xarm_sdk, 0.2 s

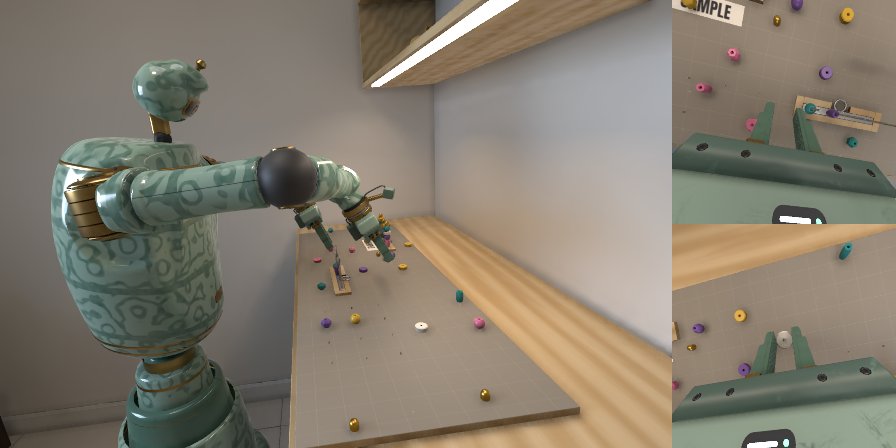R 586 -28 92, 48 3 -88, 5 -100 0, 22. L 444 136 85, 42 1 -91, 4 -100 0, 28. Base. Camera 443 -843 391, 3 97 -25, 100 -5 -8
right.set_servo_cartesian([585.9, -27.7, 91.6, -179.8, -28.9, 2.7])
right.set_gripper_position(173)
left.set_servo_cartesian([444.3, 136.1, 85.0, 179.8, -24.9, 2.4])
left.set_gripper_position(215)
base.move(0.0, 0.0, 0.0)

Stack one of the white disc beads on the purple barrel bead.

right.set_servo_cartesian([546.0, -3.0, 109.1, -179.8, -28.7, 2.8])
right.set_gripper_position(127)
left.set_servo_cartesian([455.6, 180.8, 80.7, 180.3, -22.8, 2.7])
base.move(-0.1, -0.1, 0.0)
